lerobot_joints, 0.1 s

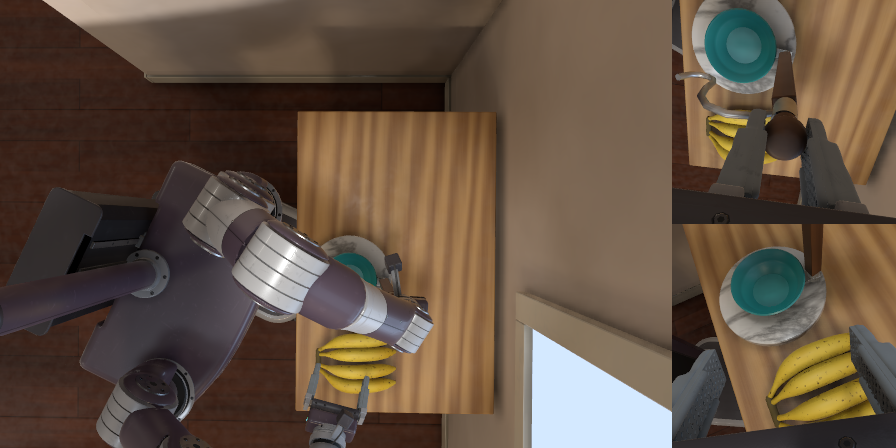R joints 2 49 0 123 68 46 13, 367 -52 1032, -14 67 -73, 98 19 -2, 94. L joints -7 10 19 114 0 38 -60, 383 150 1137, -1 1 -100, 92 38 -1, 28. Torso joints 852. Base. Camera 245 255 2172, -2 -2 -100, 90 43 -3
{"right_j1.pos": 2.0, "right_j2.pos": 48.6, "right_j3.pos": 0.2, "right_j4.pos": 122.6, "right_j5.pos": 67.8, "right_j6.pos": 45.6, "right_j7.pos": 12.9, "right_grip.pos": 100, "left_j1.pos": -7.1, "left_j2.pos": 9.6, "left_j3.pos": 19.2, "left_j4.pos": 113.6, "left_j5.pos": -0.4, "left_j6.pos": 38.3, "left_j7.pos": -60.0, "left_grip.pos": 30, "t1.pos": 852.2, "forward.pos": 0.0, "left.pos": 0.0, "turn_left.pos": 0.0}

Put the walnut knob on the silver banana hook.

{"right_j1.pos": 2.1, "right_j2.pos": 48.6, "right_j3.pos": 0.2, "right_j4.pos": 122.5, "right_j5.pos": 67.8, "right_j6.pos": 45.6, "right_j7.pos": 12.9, "right_grip.pos": 100, "left_j1.pos": -7.3, "left_j2.pos": 9.4, "left_j3.pos": 19.2, "left_j4.pos": 113.4, "left_j5.pos": -0.3, "left_j6.pos": 39.0, "left_j7.pos": -86.7, "left_grip.pos": 0, "t1.pos": 852.4, "forward.pos": -0.1, "left.pos": 0.0, "turn_left.pos": 0.0}
